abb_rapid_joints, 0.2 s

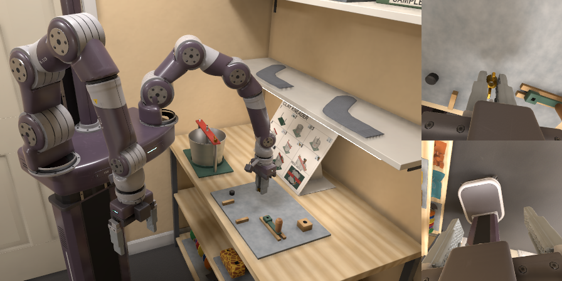R joints -10 5 44 115 0 15 10, 318 -144 259, 0 0 -100, 0 -100 0, 94. L joints 47 42 61 57 1 19 25, 321 465 81, 1 0 -100, 96 -28 1, 17. Torso joints 859. Base. Camera 894 -563 882, -56 69 -45, 78 63 1
T_ROB_R: MoveAbsJ [-9.7,5.5,44.4,115.4,0.1,14.8,9.6], vmax, fine, tool0;
T_ROB_R: g_MoveTo 94.0;
T_ROB_L: MoveAbsJ [46.8,42.3,60.8,57.5,1.4,18.6,25.3], vmax, fine, tool0;
T_ROB_L: g_MoveTo 16.7;
Set_torso [858.7];
Set_base [0.0,0.0,0.0];

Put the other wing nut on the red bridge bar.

T_ROB_R: MoveAbsJ [-9.6,5.5,44.4,115.3,0.0,14.8,9.6], vmax, fine, tool0;
T_ROB_L: MoveAbsJ [53.5,34.9,62.9,63.5,0.4,18.7,28.1], vmax, fine, tool0;
T_ROB_L: g_MoveTo 0.0;
Set_base [-0.1,0.0,0.0];
